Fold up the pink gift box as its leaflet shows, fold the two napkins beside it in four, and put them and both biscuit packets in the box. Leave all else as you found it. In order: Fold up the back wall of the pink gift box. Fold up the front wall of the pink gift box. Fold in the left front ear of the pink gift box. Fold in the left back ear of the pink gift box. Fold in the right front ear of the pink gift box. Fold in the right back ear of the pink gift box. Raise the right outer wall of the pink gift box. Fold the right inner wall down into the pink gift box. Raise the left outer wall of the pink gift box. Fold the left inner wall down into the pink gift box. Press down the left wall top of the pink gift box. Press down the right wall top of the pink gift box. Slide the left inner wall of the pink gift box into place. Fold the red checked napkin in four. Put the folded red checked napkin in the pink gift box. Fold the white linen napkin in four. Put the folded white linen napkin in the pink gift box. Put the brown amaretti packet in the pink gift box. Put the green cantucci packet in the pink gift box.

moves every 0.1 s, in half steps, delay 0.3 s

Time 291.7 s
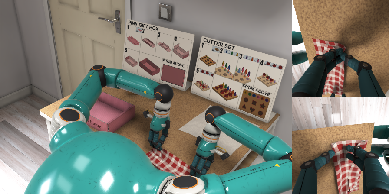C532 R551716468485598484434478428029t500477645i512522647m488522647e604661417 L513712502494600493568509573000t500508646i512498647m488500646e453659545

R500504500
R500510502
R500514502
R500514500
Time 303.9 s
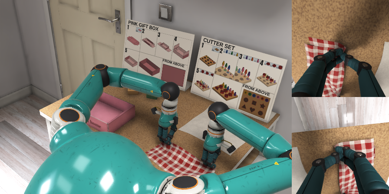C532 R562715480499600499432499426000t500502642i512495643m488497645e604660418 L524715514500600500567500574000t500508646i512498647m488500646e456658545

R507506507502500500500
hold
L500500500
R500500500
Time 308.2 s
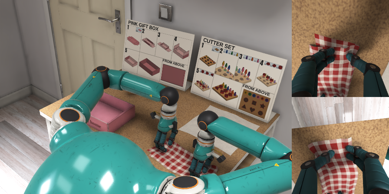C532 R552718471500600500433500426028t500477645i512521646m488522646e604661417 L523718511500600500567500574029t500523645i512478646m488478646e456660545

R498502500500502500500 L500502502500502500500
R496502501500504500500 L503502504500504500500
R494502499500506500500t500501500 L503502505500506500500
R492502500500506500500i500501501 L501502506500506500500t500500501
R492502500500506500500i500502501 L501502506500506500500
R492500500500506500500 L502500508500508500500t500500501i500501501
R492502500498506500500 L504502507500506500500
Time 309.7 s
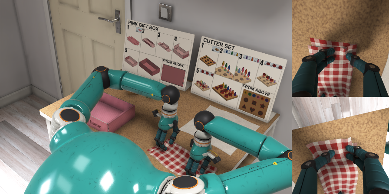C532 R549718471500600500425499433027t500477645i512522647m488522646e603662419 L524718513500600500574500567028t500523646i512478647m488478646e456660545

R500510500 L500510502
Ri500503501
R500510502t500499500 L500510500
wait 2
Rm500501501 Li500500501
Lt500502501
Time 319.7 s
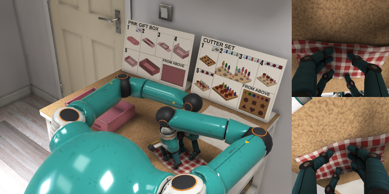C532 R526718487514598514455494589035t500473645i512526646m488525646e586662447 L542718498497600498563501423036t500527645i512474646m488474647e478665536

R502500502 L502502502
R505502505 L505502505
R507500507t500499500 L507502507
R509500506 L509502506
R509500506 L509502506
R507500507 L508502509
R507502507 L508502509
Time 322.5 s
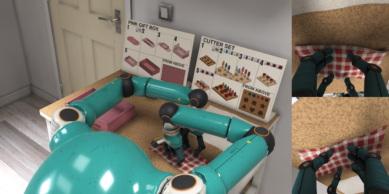C532 R528715488514598514455493589036t500473645i512526646m488525646e587661446 L547716502497600498563500423036t500527645i512474647m488474647e480663535

hold
hold
hold
R505500505
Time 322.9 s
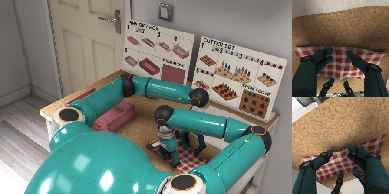C532 R525715485514598514455493589035t500473645i512526646m488525646e585661448 L547715503497600498563500423036t500527645i512474647m488474647e481663534

R511500512
R516500517
R516502517
R513504514
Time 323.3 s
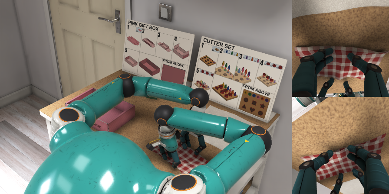C532 R525716486514598514455494589035t500473645i512526646m488525646e585661447 L547715503497600498563500423036t500527645i512474647m488474647e481663534

R508506511
R505508505
R502512502
hold
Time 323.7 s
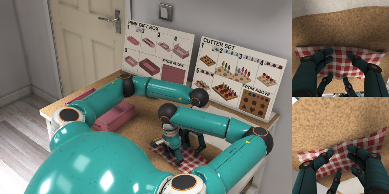C532 R528716489514598514455494589035t500473645i512526646m488525646e586662446 L547715503497600498563500423036t500527645i512474647m488474647e481663534

R500504500
Rt500499500
hold
hold
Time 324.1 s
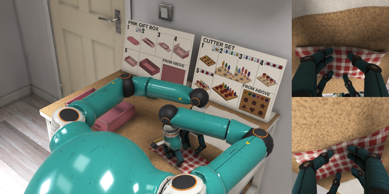C532 R529718490514598514455494589035t500473645i512526646m488525646e587663446 L547715503497600498563500423036t500527645i512474647m488474647e481663534

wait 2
R505502503t500499501
R507502507
R510500508
R510500508
R510500508
R509500506
R509500506
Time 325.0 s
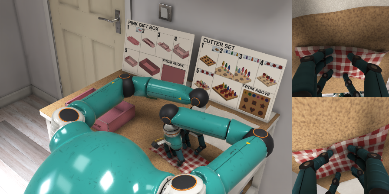C532 R530718491514598514455494589036t500473646i512526646m488525646e587663446 L547715503497600498563500423036t500527645i512474647m488474647e481663534

R509500506
hold
Rt500500499
hold
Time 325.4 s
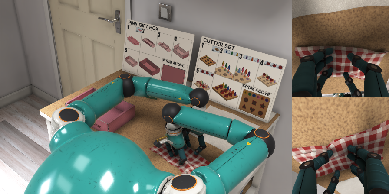C532 R532718492514598514455494589036t500472646i512526646m488525646e588663445 L547715503497600498563500423036t500527645i512474647m488474647e481663534

Rt500501499
hold
R500498500
R500492500
R500486500
R500484500
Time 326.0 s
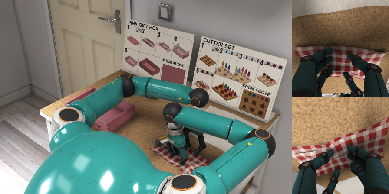C532 R532718493514598514455494589036t500473645i512526646m488525646e588663445 L547715503497600498563500423036t500527645i512474647m488474647e481663534

R498486498
R491492494
R483498487
R478502484
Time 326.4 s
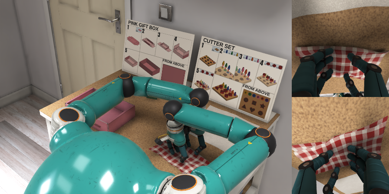C532 R532715493514598514455494589035t500473645i512526646m488525646e588661445 L547715503497600498563500423036t500527645i512474647m488474647e481663534

R478502484
R485504487
R490506492
hold
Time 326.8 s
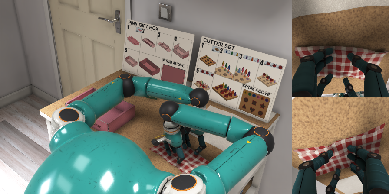C532 R529714490514598514455493589035t500473645i512526646m488525646e587661446 L547715503497600498563500423036t500527645i512474647m488474647e481663534

R498502498
hold
hold
R498500498 L493500495
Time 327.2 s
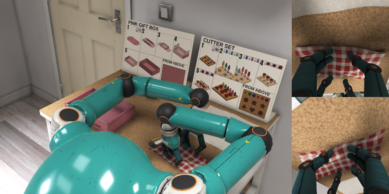C532 R527715488514598514455494589035t500473645i512526646m488525646e586662447 L547715503497600498563500423036t500527645i512474647m488474647e481663534

R495500497 L484500489
R493500495 L477500486
R493500493 L472502483
R490500492 L472502483
R490500492 L474502483
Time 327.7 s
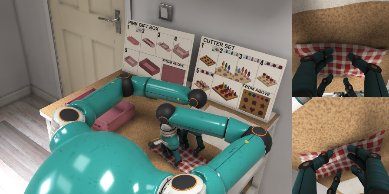C532 R526715488514598514455494589035t500473645i512526646m488525646e586662447 L545715501497600498563500423036t500527645i512474647m488474647e480663535

R490500492 L479504486
R491500494 L485506489
R493500495 L490510492
R495500495 L495514495
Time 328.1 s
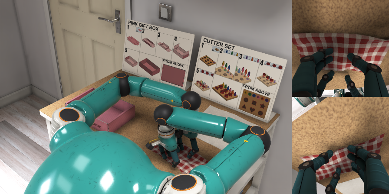C532 R524715486514598514455494589035t500473645i512526646m488525646e585662448 L539716498497600498563500422036t500527645i512474647m488474647e477664537

L498510498
hold
hold
L500504500
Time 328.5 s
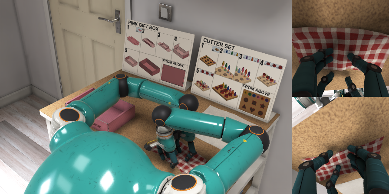C532 R523715485514598514455494589035t500473645i512526646m488525646e584662449 L538718496497600498563500423036t500527645i512474647m488474647e476665537

hold
Li500499500
L500506500
R502500502 L502506502
R505502505 L505506503
R507502507 L507506507
R509500506 L510506508
R510500508 L510506510
R510500508 L510506508
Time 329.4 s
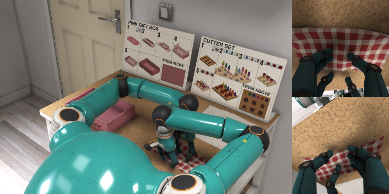C532 R523715485514598514455494589035t500473645i512526646m488525646e584662449 L538718496497600498563500423036t500527645i512474646m488474647e476665537

R509500506 L512506508
R509500506 L512506510
R510500508 L510506510
R510500508 L510506510
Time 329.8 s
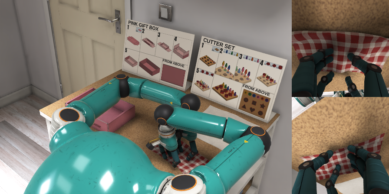C532 R525716487514598514455494589035t500473645i512526646m488525646e585662448 L539718498497600498563501423035t500527645i512475646m488474647e477665537

R507500507 L510506508i500498501
Lt500501500
hold
Li500498502
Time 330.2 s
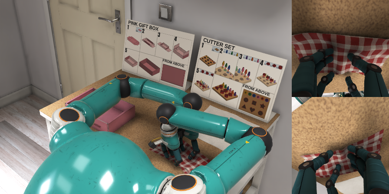C532 R527715488514598514455494589035t500473645i512526646m488525646e586662447 L541718499497600498563501423035t500527645i512475646m488474647e477665536

Lm500499500
R502502502 Li500497502
R504502501 L502506502
R509504502
R511504502
R513504502 Li500497501m500501500
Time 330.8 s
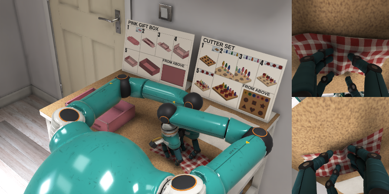C532 R528716488514598514455494589035t500473645i512526646m488525646e586662447 L542718500497600498563501423036t500527645i512475647m488474647e478665536

R513504502
R511504504
R509504504
R507502503 Li500497501
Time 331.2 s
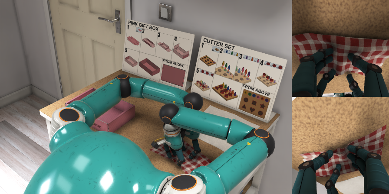C532 R530716489514598514455494589035t500473645i512526646m488525646e587663445 L542718500497600499563501423036t500527645i512475647m488474647e478665536

hold
hold
R500502500
R502506502
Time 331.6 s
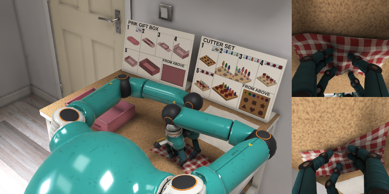C532 R531717489514598514455494589035t500473645i512526646m488525646e588663444 L542718500497600499563501423036t500527645i512474647m488474647e478665536

R503510504 Li500496501
R503512504
R502512502
R502512502t500500501
Rt500499501
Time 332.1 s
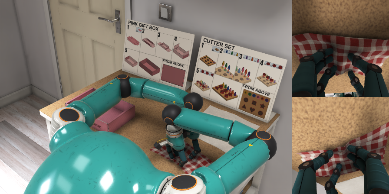C532 R532718489514598514455494589035t500473645i512526646m488525646e588664444 L542718500497600498563501423036t500527645i512474647m488474647e478665536

R502510502t500502500i500497500m500498500
R502508502t500506499i500495499m500495499
hold
Rt500505499
Rt500503500m500499500
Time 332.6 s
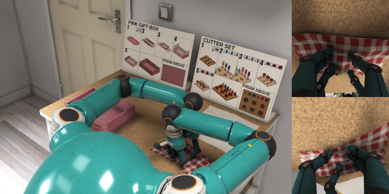C532 R532718490514598514455494589035t500473645i512525646m488525646e588664444 L542718500497600499563501423036t500527645i512474646m488474647e478665536

Rt500501500i500499500
Rt500500501i500500501m500501501
Ri500501501m500502501 L501500504i500497502
L500492502
L502484502
L502480502i500501499
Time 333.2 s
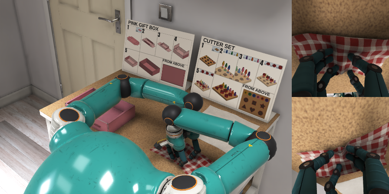C532 R532718489514598514455494589029t500475644i512522646m488521646e588664444 L542718500497600499563501423036t500527645i512474646m488474647e478665536

L503486504i500503499
L507494507i500503499
L516500511
L524500516
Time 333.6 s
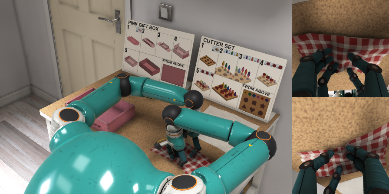C532 R532718490514598514455494589030t500475645i512522646m488522647e588664444 L542715500497600498563500423038t500527645i512471648m488474647e478663536

Rt500500501 L524502518
L519502515
L514504509
L510506508500500500500
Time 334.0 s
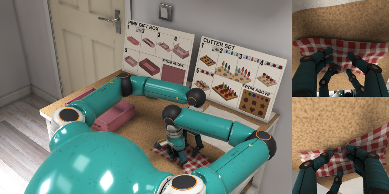C532 R532718489514598514455494589030t500475645i512522646m488523647e588664444 L545714502497600498563500423036t500527645i512474647m488474647e479663535

L505506507
hold
hold
L500502500
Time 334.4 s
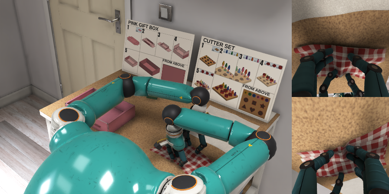C532 R532718489514598514455494589030t500475645i512522646m488523647e588664444 L548715504497600498563500423036t500527645i512474647m488474647e481663534

L502508500
L502514502
L502518502
L502518500
L502514500
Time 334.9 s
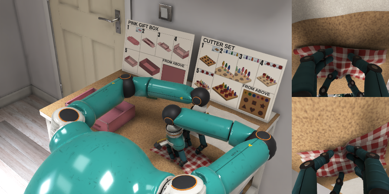C532 R532718490514598514455494589031t500475645i512522646m488523647e588664444 L549716505497600498563500423036t500527645i512474647m488474647e481664534

L502514500
L502512500
L502510500
L502508500
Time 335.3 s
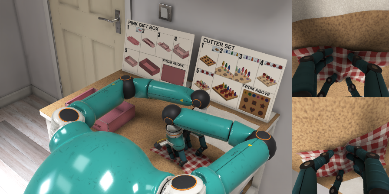C532 R532718490515598514455494589031t500475645i512522646m488523647e588664444 L549718505497600499563501423036t500527645i512474646m488475647e481665534

Lt500500501
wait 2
Li500502500
hold
Rt500502500i500499500m500499500 Lt500496500i500504500m500503500
R500508502t500510497i500493498m500493498 L502508502t500494500i500505500m500505500
R500506502t500519494i500486496m500486496 L500506502m500505500
Rt500527489i500481493m500480493 Lt500494499i500505500m500505500
Rt500519492i500484495 L498508502t500493499i500505500m500505500
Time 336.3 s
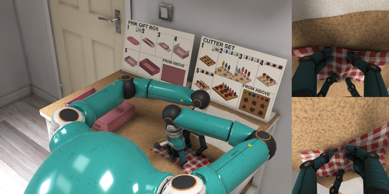C532 R532718490515598514455494589030t500475645i512522646m488522647e588664444 L549718504497600498563501423035t500526646i512473646m488475647e481665534

R500504500t500506499i500493499m500493499 Li500505500m500505500
Rt500498503i500500502m500499501 Lt500495500m500505500
R502506500t500500502i500498501m500497501 Lt500495500i500505500m500505500
Rt500504499i500495499m500494499 L502506498t500495500i500499500m500505500
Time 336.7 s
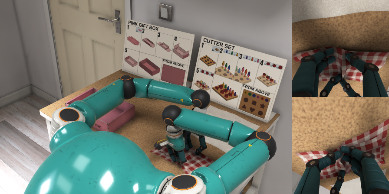C532 R532719490514598514455494589000t500495639i512508642m488508642e588664444 L549718505497600498563500423024t500520646i512477646m488481647e481665534

Rt500508497i500492498m500491497 L502506498t500495500i500499500m500505500
Rt500511495i500490497m500489496 Lt500495500m500505500
Rt500514493i500488495m500487494 Lt500495500m500505500
Rt500516491i500486494m500485493 Lt500494500m500506500
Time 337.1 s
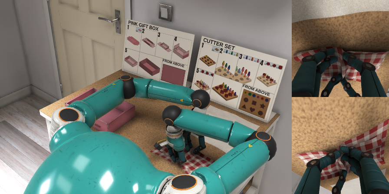C532 R532719490514598515455493589000t500493641i512507643m488508644e589664444 L549718505497600499563501423015t500514646i512478646m488487647e481665534

L498508502t500499499m500506499
Lm500506499
Li500499500m500507499
hold
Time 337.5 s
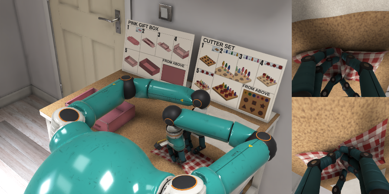C532 R532719490514598515455493589000t500494641i512507644m488507644e589664444 L549718504497600498563500423010t500511646i512477646m488492647e481665534

Lt500490496i500505499m500506497
Lt500481491i500513496m500513493
Lt500475485i500520493m500519488
Lt500477487
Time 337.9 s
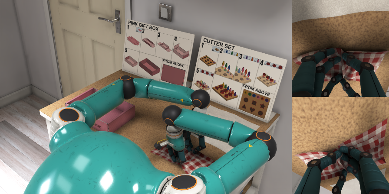C532 R532719490514598515455493589000t500494641i512506644m488506644e589664444 L549718505497600498563500423009t500512646i512478646m488496647e481665534

R500506500
Li500506498m500520490
hold
L498508502
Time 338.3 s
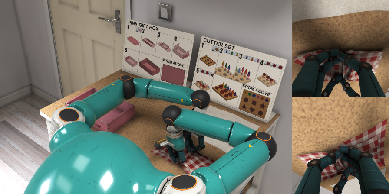C532 R532719490514598515455493589000t500494641i512506644m488506644e589664444 L549718505497600498563500422000t500505643i512492642m488496646e481665534

R500506500 Lm500521489
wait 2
R498508502 L497506505
R498506502
L496508503t500480488
hold
R498506502 L499508504
